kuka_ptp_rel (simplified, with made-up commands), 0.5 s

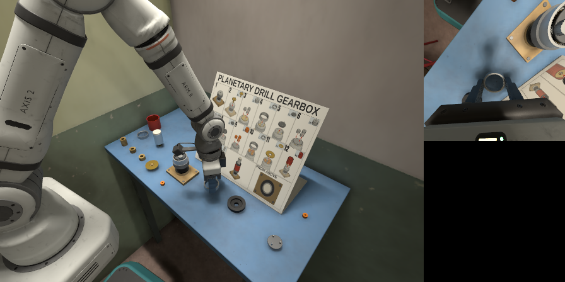R joints 31 32 124 0 24 21, 429 -223 41, 0 0 -100, 79 62 0, 48. Torso joints 518. Base. Camera 35 -482 593, 66 42 -63, 51 -86 -3

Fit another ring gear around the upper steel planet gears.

PTP_REL {A1 -9.18, A2 -11.53, A3 2.61, A4 0.04, A5 8.98, A6 9.12}
GRIP(43.1)
